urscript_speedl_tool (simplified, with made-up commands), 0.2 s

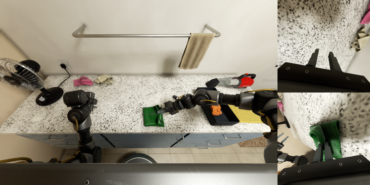R 154 617 326, -74 67 -1, 67 74 0, 7. L -301 544 353, 0 90 43, -1 -43 90, 34. Base. Head 0 50. Camera 921, 0 77 64, 100 0 0

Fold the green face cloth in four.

right: speedl(in_tool([0.004, 0.082, 0.009, 0.09, -0.01, 0.00]), a=5)
right: rq_move(243)
left: speedl(in_tool([0.000, 0.000, 0.000, 0.00, 0.00, 0.00]), a=5)
left: rq_move(177)
set_base([0.000, 0.000, 0.00])
set_head([0.00, 0.00])
